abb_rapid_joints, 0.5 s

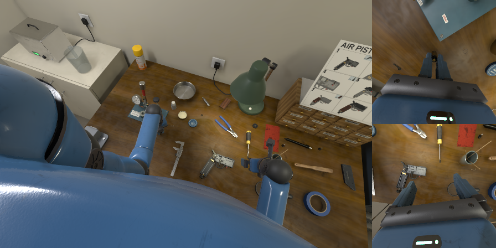R joints -4 -22 128 2 -85 165, 379 -187 220, 37 6 -93, 32 -95 7, 94. L joints 17 3 76 0 -79 -150, 425 320 42, 0 0 -100, 73 -68 0, 15. Torso joints 816. Base. Head 22 63. Camera 89 23 962, 42 17 -89, 37 -93 0
T_ROB_R: MoveAbsJ [-4.3,-21.6,128.5,1.8,-84.7,165.1], vmax, fine, tool0;
T_ROB_R: g_MoveTo 94.0;
T_ROB_L: MoveAbsJ [16.8,2.9,76.5,0.0,-79.3,-149.9], vmax, fine, tool0;
T_ROB_L: g_MoveTo 15.1;
Set_torso [816.4];
Set_base [0.0,0.0,0.0];
Set_head [21.5,62.9];

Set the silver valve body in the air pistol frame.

T_ROB_R: MoveAbsJ [-9.8,-25.5,126.7,-1.2,-74.5,144.9], vmax, fine, tool0;
T_ROB_R: g_MoveTo 54.8;
T_ROB_L: MoveAbsJ [11.0,1.6,86.8,3.0,-92.1,-150.0], vmax, fine, tool0;
T_ROB_L: g_MoveTo 10.2;
Set_base [0.1,0.1,0.0];
Set_head [21.4,62.9];
